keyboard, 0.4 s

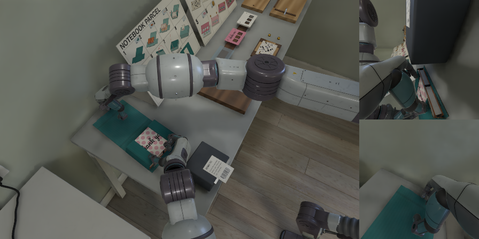R -254 817 561, 12 99 -9, -78 15 60, 36, tips 23 21 138, 23 99 141, 9 54 93. L -52 793 399, -61 62 50, -62 2 -79, 55, tips 17 -6 153, 20 -108 154, 9 -54 91. Base. Camera 836, 1 84 55, 100 -1 0

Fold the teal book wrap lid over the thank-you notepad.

R> d2 r24 s2 x15 index 0 -3 -2 L> x1
